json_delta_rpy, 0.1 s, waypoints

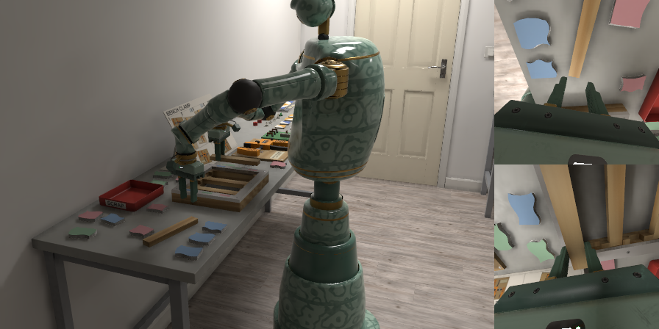R 418 -138 101, 0 -2 -100, 33 94 -2, 29. L 488 272 100, 0 0 -100, 79 -61 0, 37. Base. Camera 252 1688 708, 3 -94 -33, -100 -3 -1

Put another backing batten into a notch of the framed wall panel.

{"right": {"position": {"x": -1.2, "y": -2.5, "z": 0.5}, "rotation": {"roll": 0.5, "pitch": -0.3, "yaw": 0.0}, "grip": 0.17}, "left": {"position": {"x": -0.7, "y": -2.4, "z": 0.4}, "rotation": {"roll": 0.1, "pitch": 0.0, "yaw": 0.0}}, "base": {"forward": 11.2, "left": 32.3, "turn_left": -0.1}}
